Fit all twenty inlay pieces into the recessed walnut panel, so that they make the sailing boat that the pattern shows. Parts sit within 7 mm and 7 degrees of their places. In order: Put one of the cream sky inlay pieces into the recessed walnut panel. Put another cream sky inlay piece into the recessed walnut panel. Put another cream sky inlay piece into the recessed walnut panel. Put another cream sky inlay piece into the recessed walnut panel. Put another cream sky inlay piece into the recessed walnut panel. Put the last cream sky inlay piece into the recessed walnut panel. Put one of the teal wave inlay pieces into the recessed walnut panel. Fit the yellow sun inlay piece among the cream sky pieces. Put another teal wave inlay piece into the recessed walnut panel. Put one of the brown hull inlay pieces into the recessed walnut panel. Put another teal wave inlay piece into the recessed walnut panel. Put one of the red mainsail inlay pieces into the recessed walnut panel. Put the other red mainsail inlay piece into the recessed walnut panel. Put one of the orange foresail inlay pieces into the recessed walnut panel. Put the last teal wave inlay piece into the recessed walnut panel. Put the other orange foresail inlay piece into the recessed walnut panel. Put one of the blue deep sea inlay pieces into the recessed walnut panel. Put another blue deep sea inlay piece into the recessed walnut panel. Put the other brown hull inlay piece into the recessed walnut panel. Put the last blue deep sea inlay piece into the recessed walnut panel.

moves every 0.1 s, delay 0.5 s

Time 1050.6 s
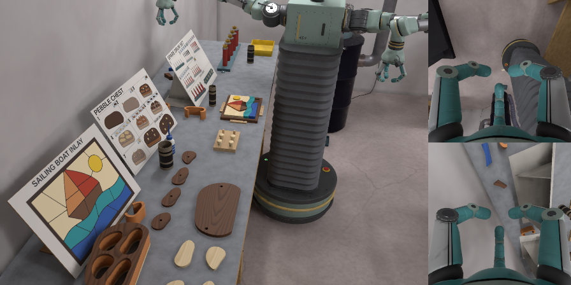C532 R435659799500600500545500411034t500475633i522512633m478512633e496620827 L689681666500600500407500463033t500524633i521488633m479487633e751626699

R502498501500501500500e507478499
Re507477497
Re507475495
Re507476494
Re507475492
Re506476490
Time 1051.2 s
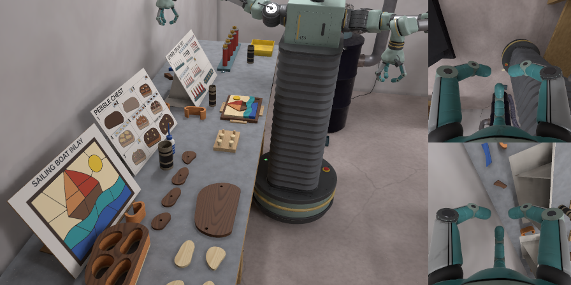C532 R435659799500600501545501411034t500475633i522512633m478512633e497615827 L689681666500600500407500463033t500524633i521488633m479487633e751626699

Re506475487
Re506476485
Re506476483
Re505477481
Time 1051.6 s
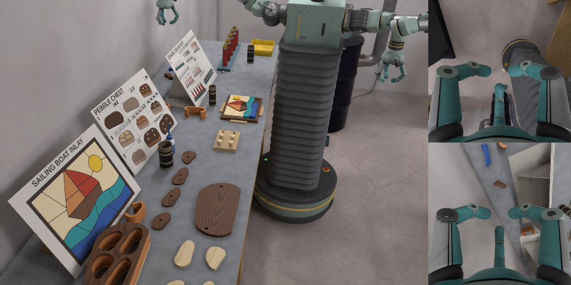C532 R435659799500600501545501411034t500475633i522512633m478512633e500606825 L689681666500600500407500463033t500524633i521488633m479487633e751626699

R502498501e505478479
Re504481479
hold
R501498501
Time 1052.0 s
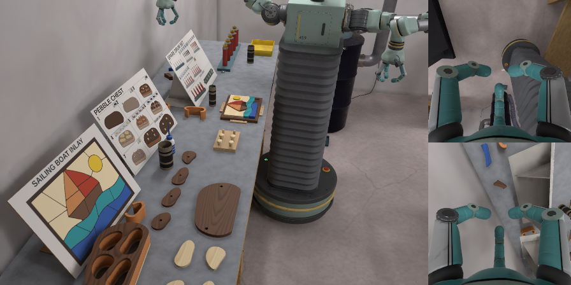C532 R435659798500600501545501411034t500475633i522512633m478512633e502598820 L689681666500600500407500463033t500524633i521488633m479487633e751626699

hold
hold
R500503502499500500500
R500508501
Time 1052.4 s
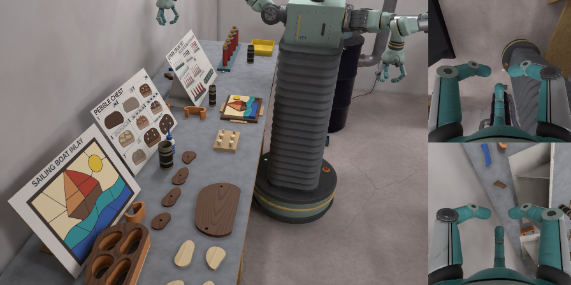C532 R435659798500600500545501411034t500475633i522512633m478512633e504591813 L689681666500600500407500463033t500524633i521488633m479487633e751626700

R498518501
R497527502
R497536502
R496541502
